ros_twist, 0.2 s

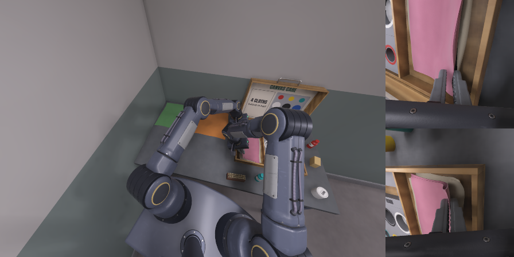R 482 -94 42, 11 -52 -85, -18 83 -53, 3. L 664 -56 41, 11 -52 -85, -18 83 -53, 10. Base. Head 26 54. Camera 40 32 774, 52 25 -81, 44 -90 0

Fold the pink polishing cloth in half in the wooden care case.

right_twist: {linear: {x: -0.001, y: 0.002, z: 0.001}, angular: {x: 0.00, y: 0.00, z: 0.00}}
right_gripper: {position: 0.018}
left_twist: {linear: {x: -0.002, y: 0.007, z: 0.004}, angular: {x: 0.00, y: 0.00, z: 0.00}}
left_gripper: {position: 0.018}
cmd_vel: {linear: {x: 0.000, y: 0.000}, angular: {z: 0.00}}
head: {pan: 0.00, tilt: 0.00}
